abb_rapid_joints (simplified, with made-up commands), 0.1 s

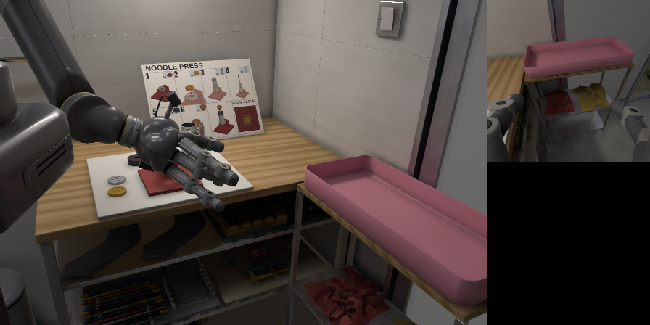R joints -27 59 -30 143 -128 53 -71, 390 -282 177, 22 -88 -41, -97 -21 -8, 126, tips 0 -77 176, 30 125 157, 0 72 178, -30 125 157. Torso joints 881. Base. Camera -340 -330 497, 92 0 -40, 1 -100 2
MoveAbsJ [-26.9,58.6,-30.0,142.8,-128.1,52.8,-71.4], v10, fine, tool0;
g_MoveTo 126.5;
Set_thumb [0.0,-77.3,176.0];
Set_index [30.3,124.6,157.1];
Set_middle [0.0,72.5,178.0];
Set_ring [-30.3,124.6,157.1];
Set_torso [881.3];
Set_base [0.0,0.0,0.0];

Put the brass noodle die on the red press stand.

MoveAbsJ [-25.1,53.7,-27.4,142.3,-125.8,50.2,-67.8], v200, fine, tool0;
g_MoveTo 110.2;
Set_thumb [0.0,-70.8,176.1];
Set_index [30.3,125.2,156.7];
Set_middle [0.0,60.6,178.0];
Set_ring [-30.3,125.2,156.8];
